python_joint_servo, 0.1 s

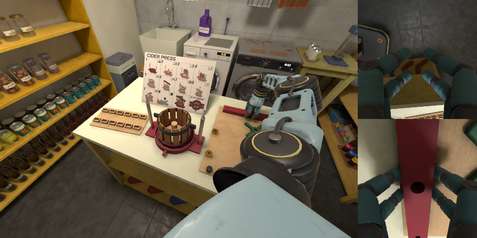R joints 65 89 -104 38 -58 67 7, 232 -762 869, 0 0 -100, -42 91 0, 37, tips 19 -26 132, 19 27 132, -19 27 132, -19 -27 131. L joints 111 66 -99 77 -84 102 25, 498 447 1107, 0 0 -100, 97 24 0, 16, tips 19 16 131, 19 -16 131, -19 -15 131, -19 16 131. Torso joints 728. Base. Head -45 46. Camera 110 -58 1429, 49 -49 -72, -70 -71 0
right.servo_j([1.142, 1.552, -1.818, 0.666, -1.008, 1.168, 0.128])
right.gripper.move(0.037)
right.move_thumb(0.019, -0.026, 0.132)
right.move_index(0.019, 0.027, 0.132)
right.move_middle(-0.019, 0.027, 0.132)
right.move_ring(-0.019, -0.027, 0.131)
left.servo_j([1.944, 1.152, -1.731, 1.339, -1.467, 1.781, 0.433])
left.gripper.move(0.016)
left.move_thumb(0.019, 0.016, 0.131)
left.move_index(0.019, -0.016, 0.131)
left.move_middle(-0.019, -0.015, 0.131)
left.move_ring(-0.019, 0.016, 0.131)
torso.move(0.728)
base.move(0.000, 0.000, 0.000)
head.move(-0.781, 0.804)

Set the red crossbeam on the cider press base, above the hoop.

right.servo_j([1.142, 1.554, -1.818, 0.670, -1.009, 1.167, 0.130])
right.gripper.move(0.020)
right.move_thumb(0.019, -0.005, 0.123)
right.move_index(0.019, -0.005, 0.118)
right.move_middle(-0.019, -0.005, 0.118)
right.move_ring(-0.019, 0.005, 0.118)
left.move_ring(-0.019, 0.016, 0.132)
